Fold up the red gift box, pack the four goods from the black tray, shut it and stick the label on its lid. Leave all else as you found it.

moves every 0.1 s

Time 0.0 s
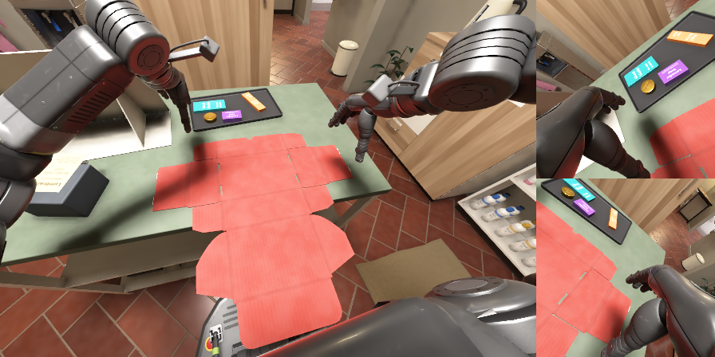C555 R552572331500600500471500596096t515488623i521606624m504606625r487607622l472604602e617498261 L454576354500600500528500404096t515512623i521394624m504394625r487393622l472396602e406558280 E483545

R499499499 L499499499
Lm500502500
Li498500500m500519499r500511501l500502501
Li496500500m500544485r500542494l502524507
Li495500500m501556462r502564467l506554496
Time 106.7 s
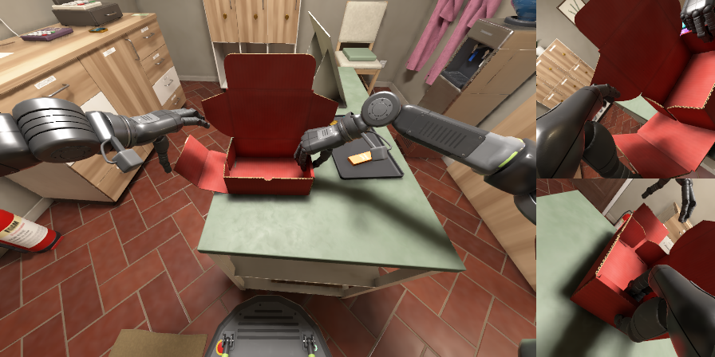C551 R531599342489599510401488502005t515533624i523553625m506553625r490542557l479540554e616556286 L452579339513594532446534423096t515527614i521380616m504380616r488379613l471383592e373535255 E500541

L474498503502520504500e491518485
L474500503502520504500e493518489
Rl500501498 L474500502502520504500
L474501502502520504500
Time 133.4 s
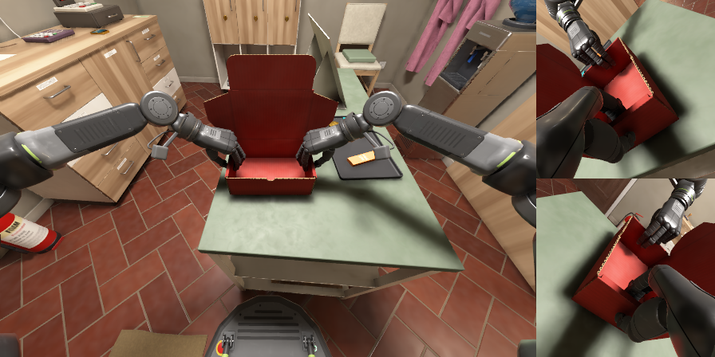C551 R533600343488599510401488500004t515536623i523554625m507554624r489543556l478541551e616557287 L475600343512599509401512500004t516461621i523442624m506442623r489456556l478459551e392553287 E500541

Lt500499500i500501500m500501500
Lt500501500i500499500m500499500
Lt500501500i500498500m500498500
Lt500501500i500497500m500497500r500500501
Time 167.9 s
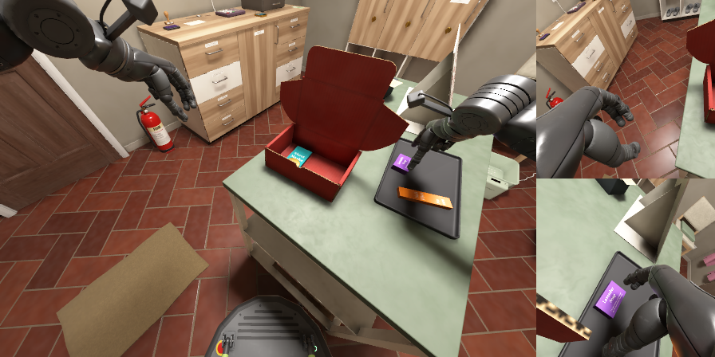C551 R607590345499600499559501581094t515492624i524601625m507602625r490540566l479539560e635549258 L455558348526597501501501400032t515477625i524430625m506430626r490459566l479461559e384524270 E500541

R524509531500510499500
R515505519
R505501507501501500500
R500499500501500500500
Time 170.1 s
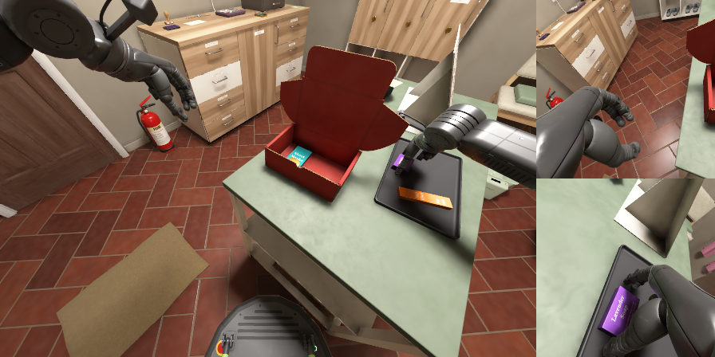C551 R613607354500600500565500576094t515492624i524601625m507602625r490540566l479539560e632554264 L455558348526596501501501400032t515477625i524430625m506430626r490459566l479461559e384524270 E500541

hold
hold
Rt500506500i500494500m500495500
Rt500512500i500488500m500489500
Rt500512500i500488500m500488500
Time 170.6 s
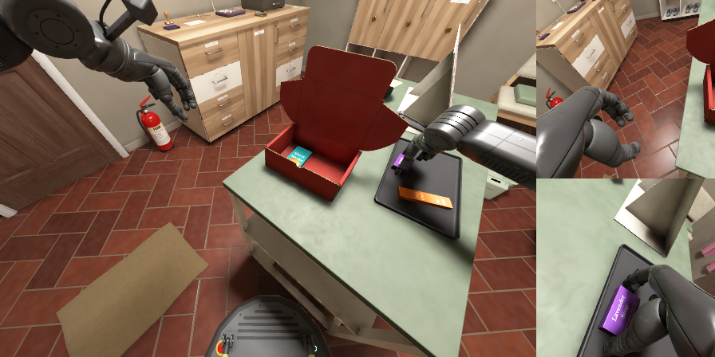C551 R613608354500600500565500576083t515498625i524595626m507597625r490540566l479539560e632554264 L455558348526596501501501400032t515477625i524430625m506430626r490459566l479461559e384524270 E500541

Rt500511500i500489500m500488500
Rt500511500i500490500m500488500
Rt500505500i500498500m500499500
Rt500510500i499497500m500499500r500501498l500500498
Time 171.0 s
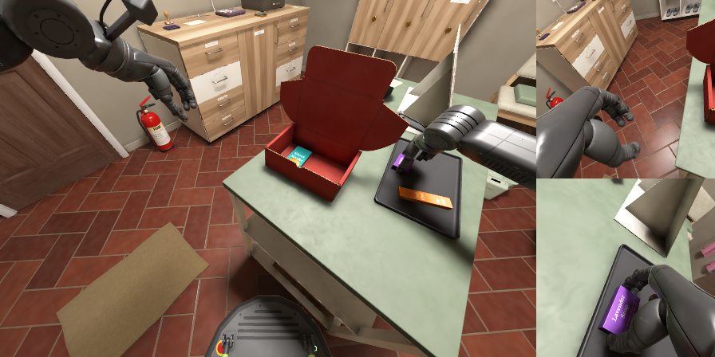C551 R613608354500600500565500576066t515505624i524586625m507586626r490540566l479539560e632554264 L455558348526596501501500400032t515477625i524430625m506430626r490459566l479461559e384524270 E500541

Rt501517499i499495500m499497499r500500497
Rt501515500i499493500m499495499l501500497
Rt501515499i499491500m500492499r500500497l501501497
R499496500i499490500r500500497
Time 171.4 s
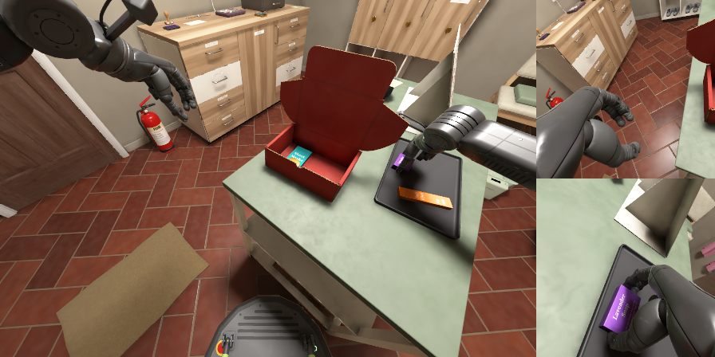C551 R613608354500600500565500576065t515507624i524588625m506588625r490540563l479539557e632554264 L455558348526596501501500400032t515477625i524430625m506430626r490459566l479461559e384524270 E500541

R499490499r500500497l500500498
R499479499t501515499m500493499r500500497l500500498e500491500
R500468499
R500468499r500501497l500501498
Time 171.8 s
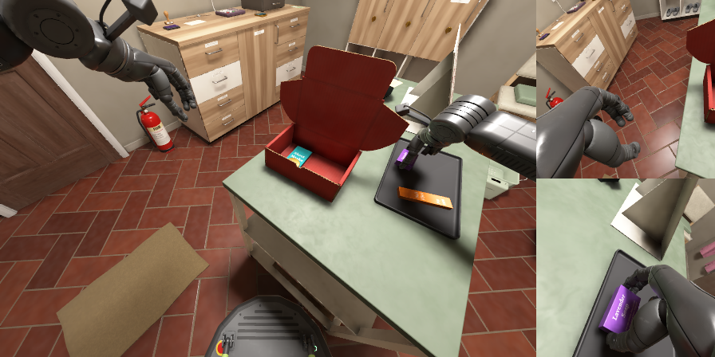C551 R613601354500600500565500576065t515507624i523587626m506587625r491540559l479540554e632551264 L455558348526597501501500400032t515477625i524430625m506430626r490459566l479461559e384524270 E500541

R499482499
hold
Rr499501499l500501498
hold
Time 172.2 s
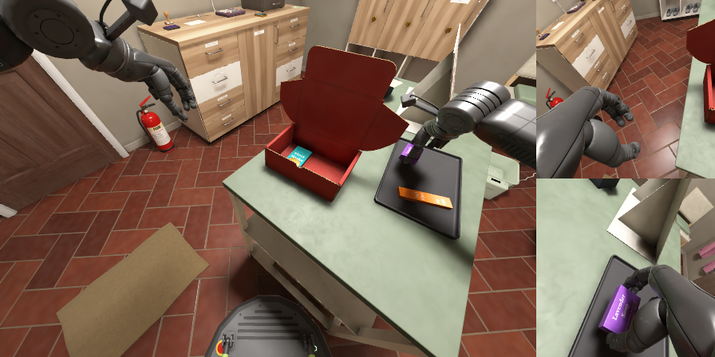C551 R613597354500600500565500576065t515507624i523587626m506587625r490541557l478541552e632550264 L455558348526596501501500400032t515477625i524430625m506430626r490459566l479461559e384524270 E500541

hold
Rr500501499
R500498499
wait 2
R498488491
R495479483500499499500
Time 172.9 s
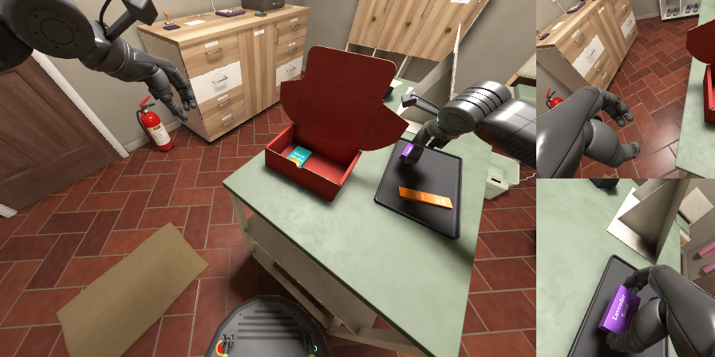C551 R613595353500600500566500576065t515507624i523587626m506587625r490542556l478541551e632550263 L455558348526597501501500400032t515477625i524430625m506430626r490459566l479461559e384524270 E500541

R492475476500495499500
R490479473500490500500
R488483472500485500500
R487484472500482500500
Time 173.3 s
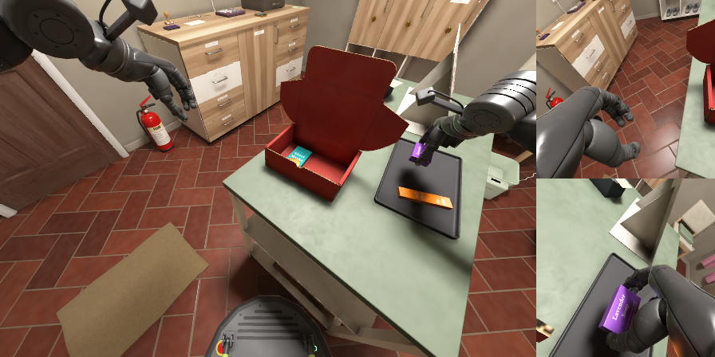C551 R609587344500600501556499583065t515507624i523587626m506587625r490542556l478541551e636549255 L455558348526596501500501400032t515477625i524430625m506430626r490459566l479461559e384524270 E500541

R484486472499480500500
R482487474499480501500
R480488475500480501500
R478488477500480501500
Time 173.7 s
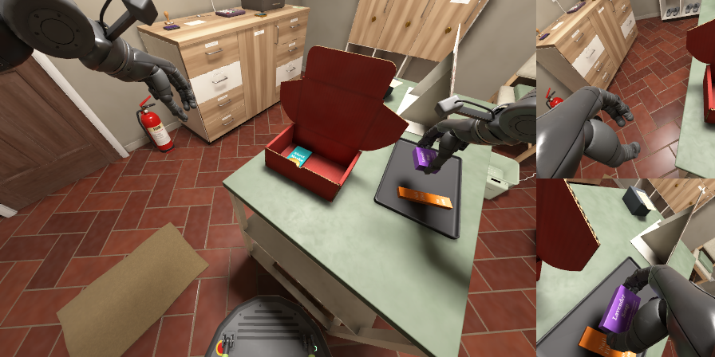C551 R602582333500600500531500595065t515507624i523587626m506587625r490542556l478541551e639550245 L455558348526596501501500400032t515477625i524430625m506430626r490459566l479461559e384524270 E500541

R475490479500480500500
R472491482500480500500
R470494486499480500500
R468495490499480500500
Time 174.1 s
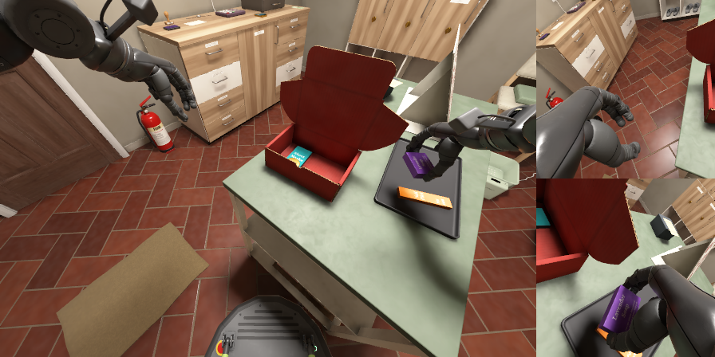C551 R592579326500600500503500600065t515507624i523587626m506587625r490542556l478541551e640550242 L455558348526596501501501400032t515477625i524430625m506430626r490459566l479461559e384524270 E500541

R466497495500479500500
R466498499500479501500
R467499503500480501500e497494516
R468500506500481501500
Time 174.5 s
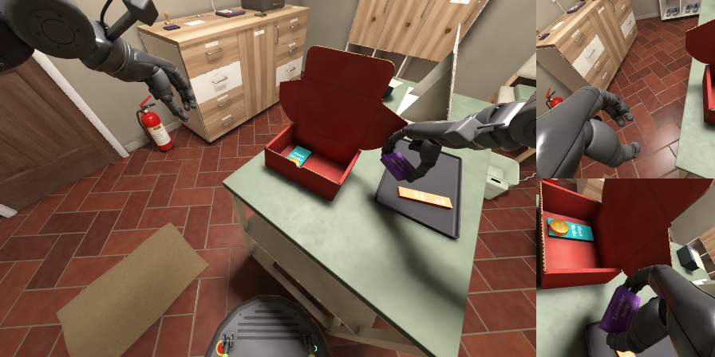C551 R578579325500600500474500597065t515507624i523587626m506587625r490542556l478541551e638548247 L455558348526597501501500400032t515477625i524430625m506430626r490459566l479461559e384524270 E500541

R468501509500480500500
R469503512500480500500
R470503514500480500500
R471504515500480501500
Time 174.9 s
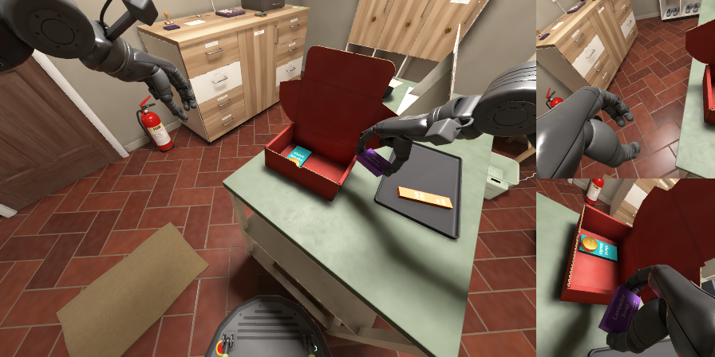C551 R566580330500600499449501586065t515507624i523587626m506587625r490542556l478541551e635547257 L455558348526597501501500400032t515477625i524430625m506430626r490459566l479461559e384524270 E500541

R471504517501480501500
R472504518501480500500
R473504518501481500500t500516499i500492499r500501499
R474504519500483500500e482498529
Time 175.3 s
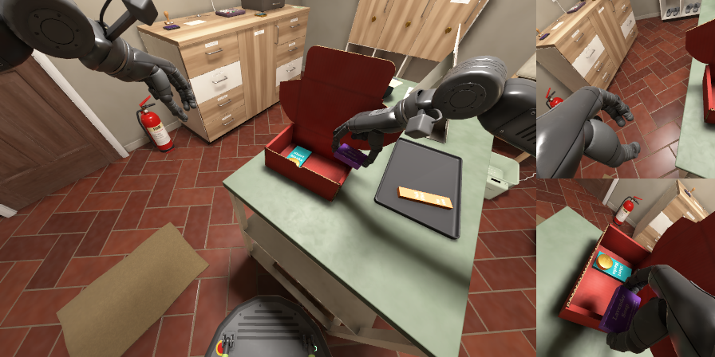C551 R555582337500600500427500568065t515507624i524587625m506587625r490542556l478541551e629548270 L455558348526597501501501400032t515477625i524430625m506430626r490459566l479461559e384524270 E500541

R475505520500489500500
R477507519
R485521512
R494535504
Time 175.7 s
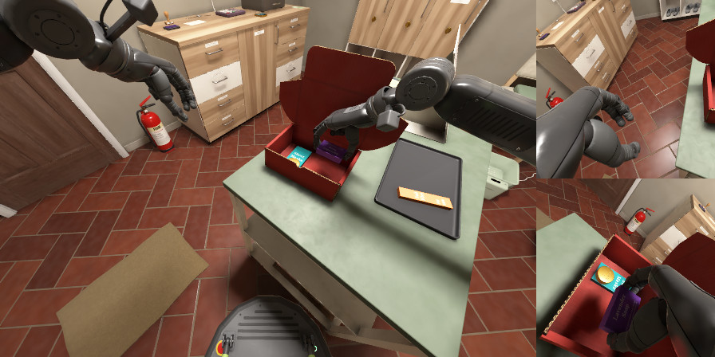C551 R546587345501600500420501560065t515507624i524587625m507587625r490543556l478541551e622548279 L455558348526596501501500400032t515477625i524430625m506430626r490459566l479461559e385524270 E500541

R500544499
R501543498
R501534499e501512499
R500523499e500507500
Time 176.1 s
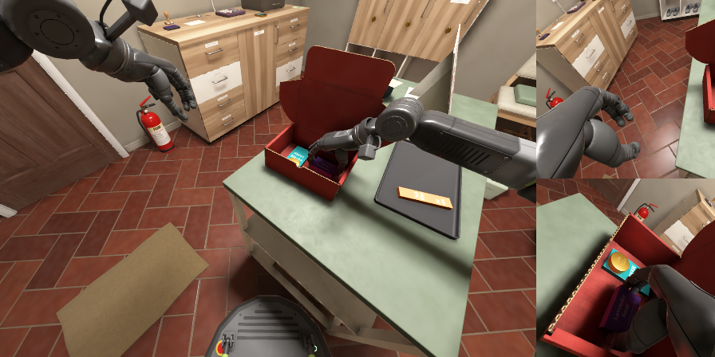C551 R546604345500600500421501561065t515507624i524587625m507587625r490543556l478541551e622555279 L455558348526596501501501400032t515477625i524430625m506430626r490459566l479461559e384524270 E500541

R500512500e500503500
R500506499t501512500i500494501m499495500
Rt500504500i500498500m500498500
R500500499t500499500i500501500m500501500
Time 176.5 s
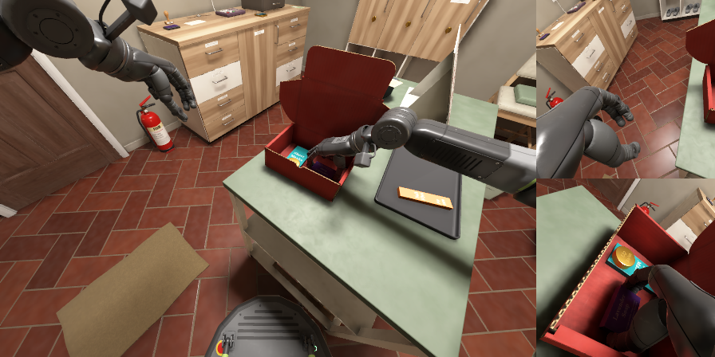C551 R546608345500600500421500561066t515507624i524587625m506588625r490543556l478541551e623556279 L455558348526596501501501400032t515477625i524430625m506430626r490459566l479461559e384524270 E500541

Rt500499500m500501500
Rt500498500i500502500m500502500
Rt500498500i500502500m500502500
Rt500495500i500506500m500506500r500499501l500499501
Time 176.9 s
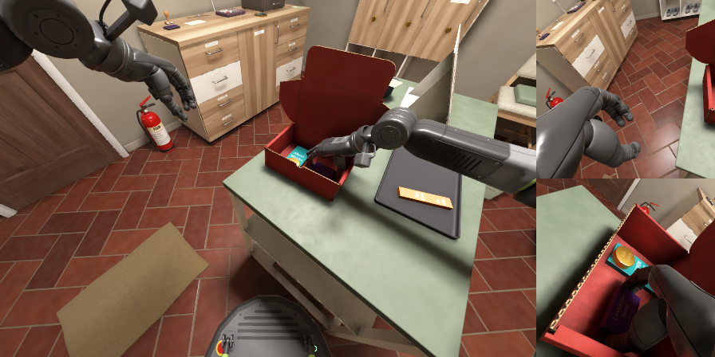C551 R546608345500600500421500561071t515504624i524590625m506590625r490543556l478541551e623556279 L455558348526596501501501400032t515477625i524430625m506430626r490459566l479461559e384524270 E500541

Rt500494500i500506500r500499502l501498503
Rt500496500r500498506l500498505
Rr500499504
Rr500497504
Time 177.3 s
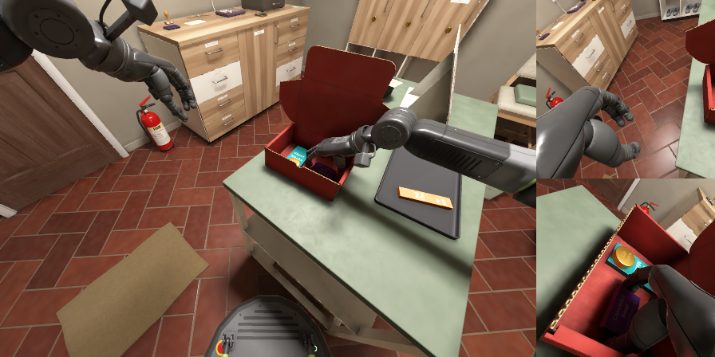C551 R546608345500600500421500561081t515499624i524595625m506595625r490541560l478539555e623556279 L455558348526596501501500400032t515477625i524430625m506430626r490459566l479461559e384524270 E500541

Rr500498504l500501503
hold
Rl501501503
Rr500501501
Rr500501501l500500501
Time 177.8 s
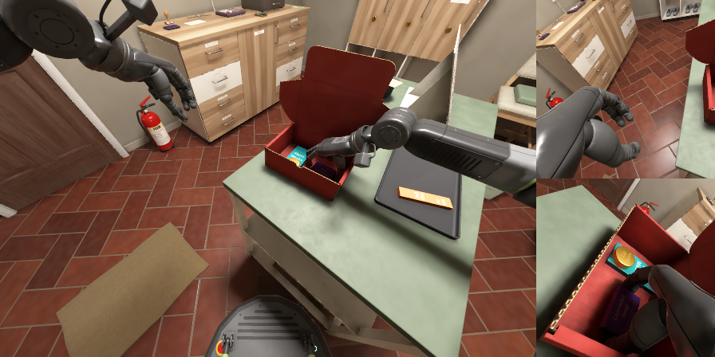C551 R546608345500600500421500561081t515499624i524595625m506595625r490539565l479540559e623556279 L455558348526596501501500400032t515477625i524430625m506430626r490459566l479461559e384524270 E500541

R500494499r500501501l500499501
R500484499r500501501
R500474499
R500467499
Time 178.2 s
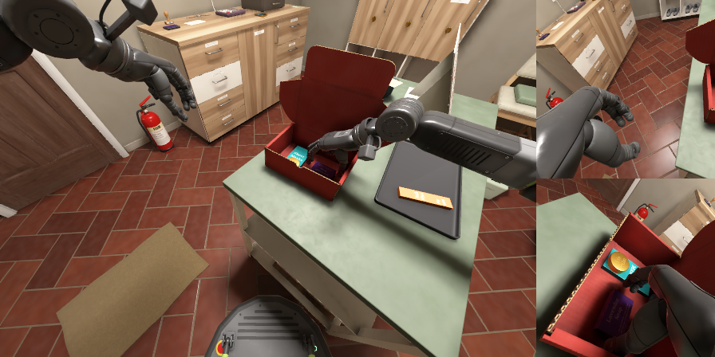C551 R546603345500600500421500561081t515499624i524595625m506595625r490540566l478539560e623554279 L455558348526596501501500400032t515477625i524430625m506430626r490459566l479461559e384524270 E500541

R500463499
R500462499
R499465492500502500500t500506500i500493500m500495500
R496471480500505500500t500511500i500488500m500489500e505486493
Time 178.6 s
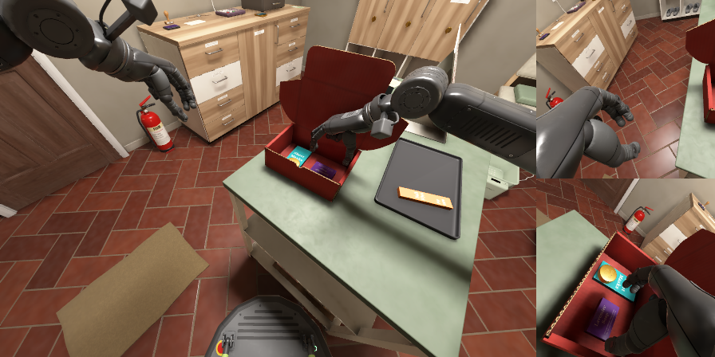C551 R545587343500600500422500562075t515502624i524592625m506592625r490541566l478539560e623549278 L455558348526596501501500400032t515477625i524430625m506430626r490459566l479461559e384523270 E500541

R501478471500510500500t501504501i499497501m500498500e512486483
R514483469500515500500t500501500i500498500m500499500
R527488474500518501500t500503500i500497500m500497500
R535494479500519500500t500502500i500497500m500495500
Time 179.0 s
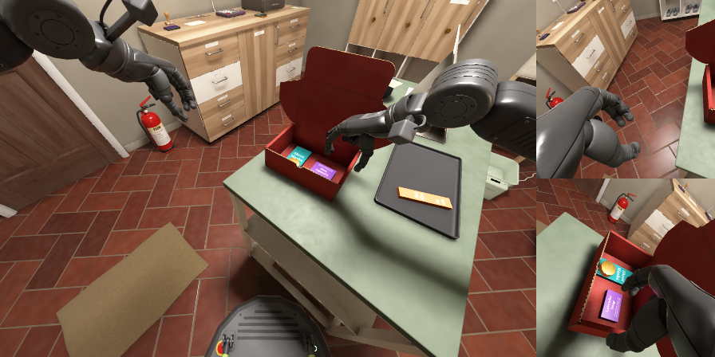C551 R552581332500600501437499577064t515507625i524586625m506587625r490541566l479539560e629545269 L455558348526596501500501400032t515477625i524430625m506430626r490459566l479461559e384524270 E500541

R539497483499519500500t500503500i500496500m500495500
R539499486499519500500m500499500
R540501488500519500500t500507500i500495500m500497500r500500499l500500498
R540502489500519499500t500502500i500499500m500499500r499500500l501500500
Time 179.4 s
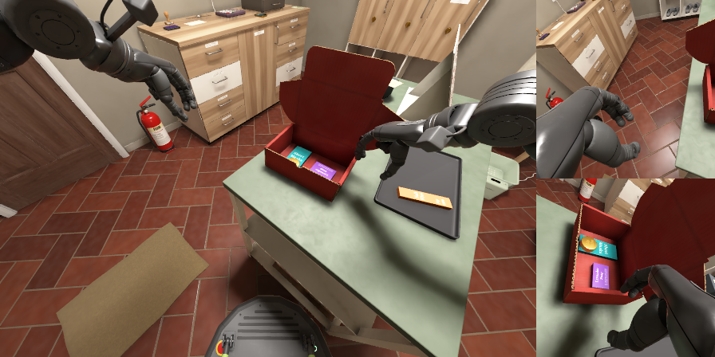C551 R568582327500600500460499591057t515511625i524582625m506583626r490541565l478539559e636547255 L455558348526596501500500400032t515477625i524430625m506430626r490459566l479461559e384524270 E500541

R540503491500519499500t500504500i500498500m500497500
R540504492500519500500t500499500i500502500m500501500r500500501l500500501
R540505493500519500500
R540505494499519500500m500501500
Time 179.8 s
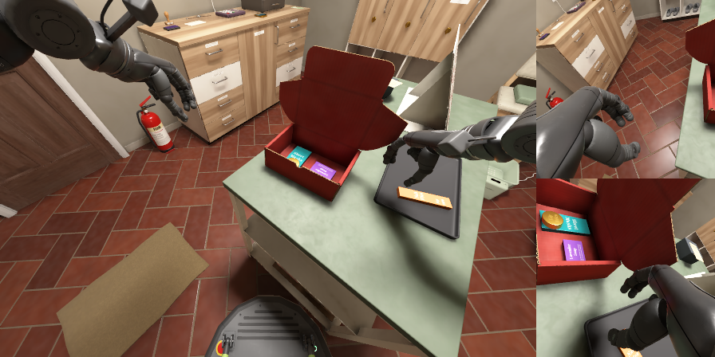C551 R582583325499600501482499598056t515511625i524583625m506583626r490540566l478539560e639550243 L455558348526596501501501400032t515477625i524430625m506430626r490459566l479461559e384524270 E500541

R541506494499519499500
R540506495500519499500
R540508495500519499500
R539509495500519500500
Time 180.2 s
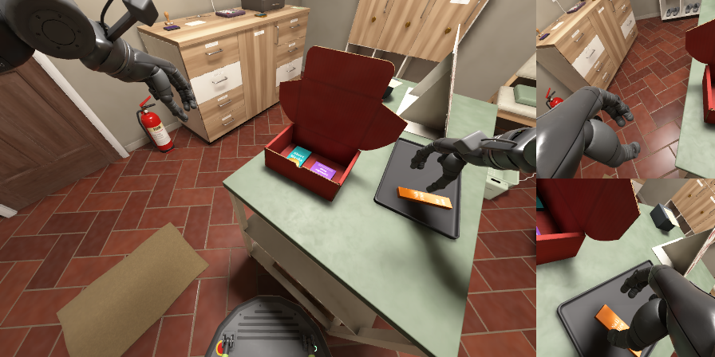C551 R599587323500600500509500600057t515511625i524583625m506583625r490540566l478539560e641552234 L455558349526596501501501400032t515477625i524430625m506430626r490459566l479461559e384524270 E500541

R538512496500517500500
R537516496500514500500
R527514497500509499500
R513508498
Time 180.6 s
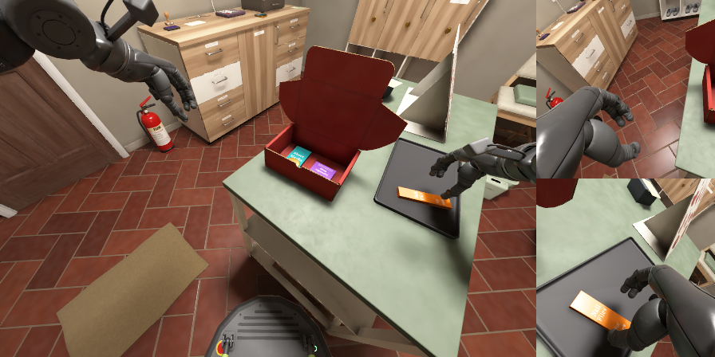C551 R614593322500600500529500596057t515511625i524583625m506583625r490540566l478539560e641552227 L455558349526597501501500400032t515477625i524430625m506430626r490459566l479461559e384524270 E500541

hold
hold
R499498499
R499500499
R498508499
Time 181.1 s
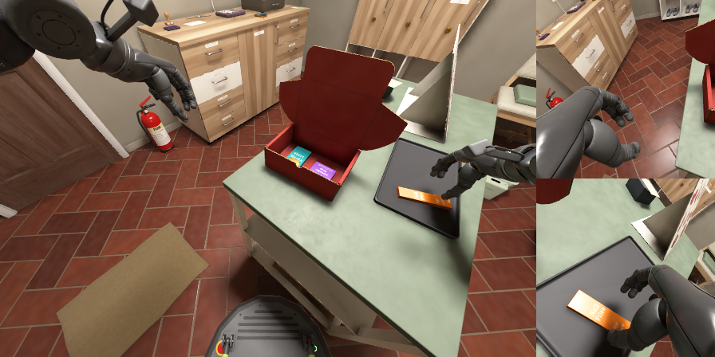C551 R614593322500600500529500596057t515511625i524583625m506583625r490540566l478539560e641552227 L455558349526597501501500400032t515477625i524430625m506430626r490459566l479461559e384524270 E500541

R496518500
R496524500
R496524500
R498522500
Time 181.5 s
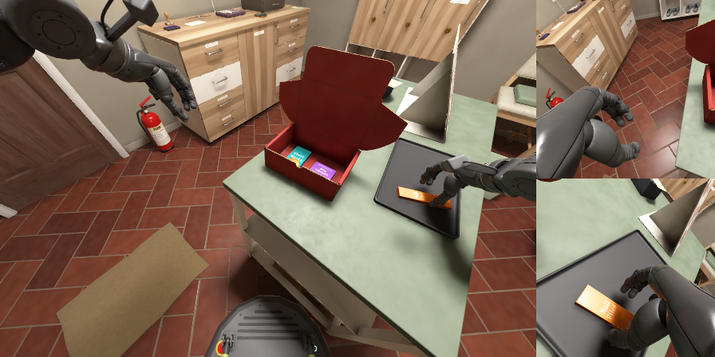C551 R613603322500600500529500596057t515511625i524583625m506583625r490540566l478539560e641553228 L455558349526597501501500400032t515477625i524430625m506430626r490459566l479461559e384524270 E500541

R499518499
R500511499
R499505499
R500502499
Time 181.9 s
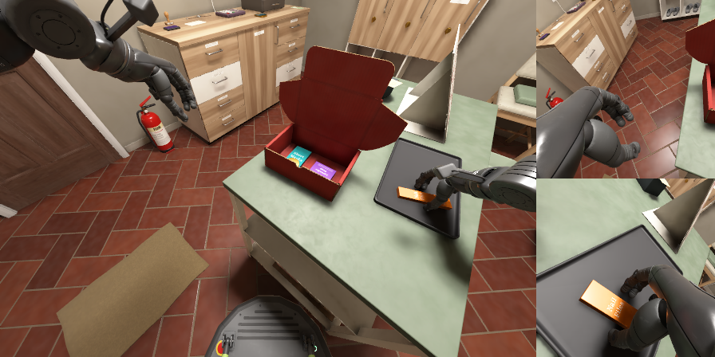C551 R613608322500600500529500596057t515511625i524583625m506583625r490540566l478539560e641553228 L455558349526597501501501400032t515477625i524430625m506430626r490459566l479461559e384524270 E500541

hold
hold
Rt500502500i500497500m500497500
Rt500508500i500492500m500491500
R499499499t500511500i500488500m500488500
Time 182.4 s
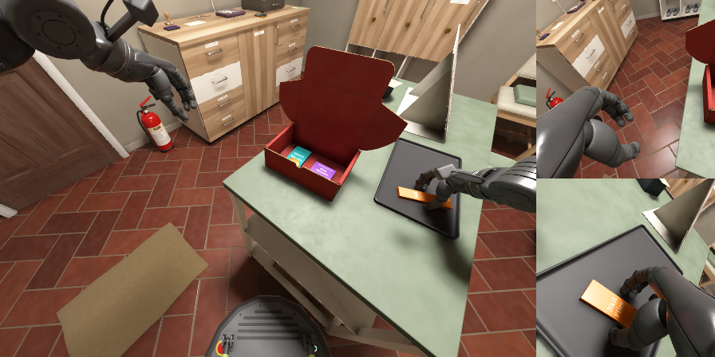C551 R613608322500600500529500596048t515515625i524578626m506578625r490540566l478539560e641553228 L455558349526596501501501400032t515477625i524430625m506430626r490459566l479461559e384524270 E500541

Rt500511500i500488500m500488500
Rt500511500i500487500m500488500
Rt500511500i500494500m500495500
Rt500500499i500499500
Rt501506498i499497499m500498499r500500499
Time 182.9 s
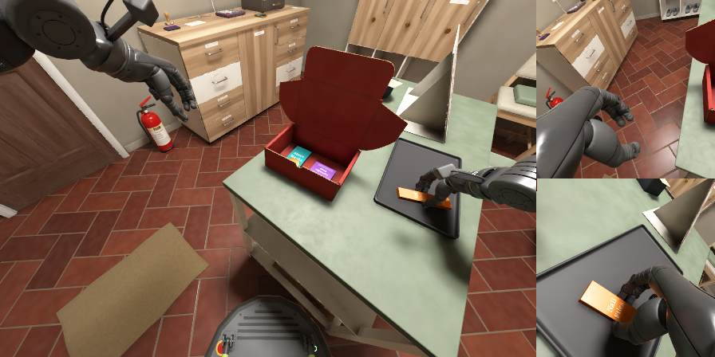C551 R613608322500600500529500596031t515522626i524568626m507568626r490540566l478539560e641553228 L455558349526596501501501400032t515477625i524430625m506430626r490459566l479461559e384524271 E500541

Rt501511497i499494498m500495498r500500497l501500497
Rt502516496i499492498m499493497
Rr500500497
Rt501516496i499492498m499493497r500500497l501500497
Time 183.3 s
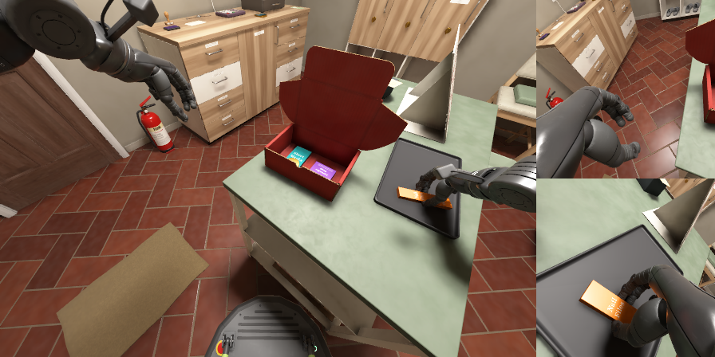C551 R613608322500600500529500596029t515523624i524568625m506568625r490540563l479539557e641553228 L455558349526597501501500400032t515477625i524430625m506430626r490459566l479461559e384524270 E500541

R500498499m500493498r500500497
R500493499t501515497r500500497
R500486499r500500497l500500498
R499473499
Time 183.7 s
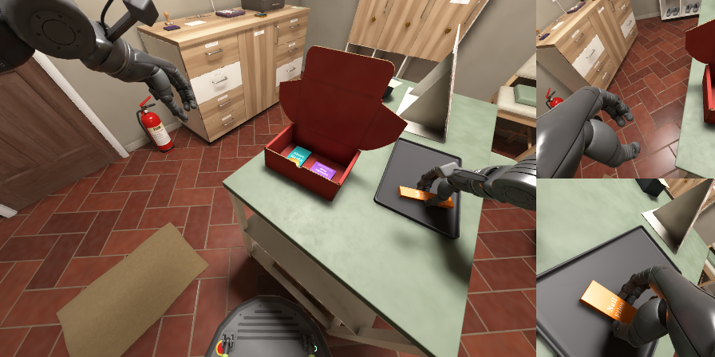C551 R613606322500600500529500596029t515524624i524567625m506568625r490540560l479539554e641553228 L455558349526597501501500400032t515477625i524430625m506430626r490459566l479461559e384524270 E500541

R499466499r500501497l500501498
R499474499
R499489499
R499497499500500500500r499501499l500501499
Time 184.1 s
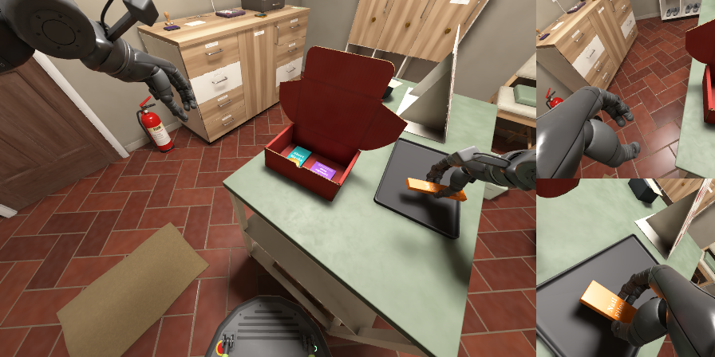C551 R613597322500600500529500596029t515524624i524567625m506568625r491541557l479540552e641552228 L455558349526596501501501400032t515477625i524430625m506430626r490459566l479461559e384524271 E500541

hold
hold
R483488491r500501499l500501499
R466478484500502500500
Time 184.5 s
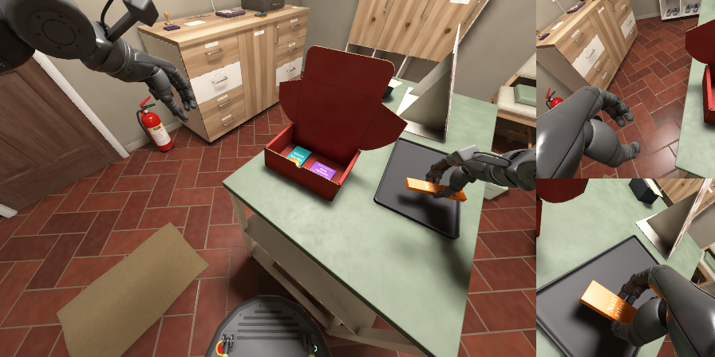C551 R611596321500600500529500596029t515524624i524567625m506568625r490542557l478541551e641552228 L455558349526597501501500400032t515477625i524430625m506430626r490459566l479461559e384524270 E500541

R452474489500504500500
R449477500500506500500
R448482511500507500500
R448485517500508500500
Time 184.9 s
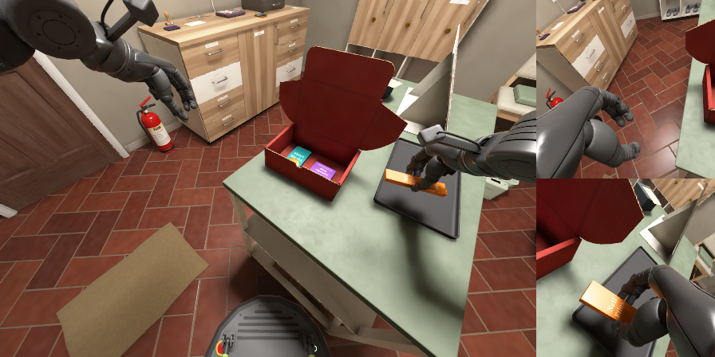C551 R592587320500600500536500593029t515524624i524567625m506568625r490542556l478542551e640551243 L455558349526597501501501400032t515477625i524430625m506430626r490459566l479461559e384524271 E500541

R449487522500508500500e477490571
R450489524500507500500
R451491526500507500500
R451494528500507500500
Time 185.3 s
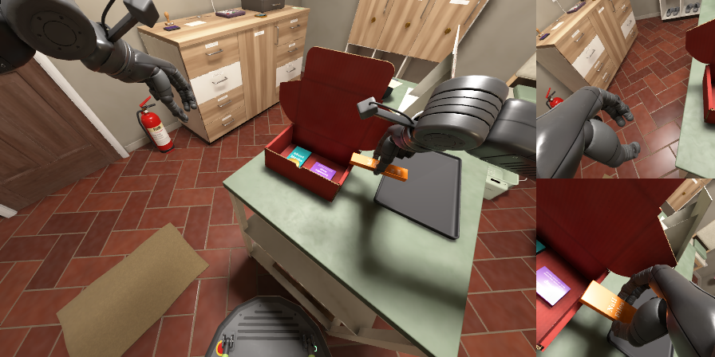C551 R569583331500600500547500588029t515524624i524567625m506568625r490542556l478542551e629548270 L455558349526597501501500400032t515477625i524430625m506430626r490459566l479461559e384524270 E500541

R452495530500508500500
R453496531500508500500e454486549
R454498532500508500500e453478541
R456499532501507500500e452476534
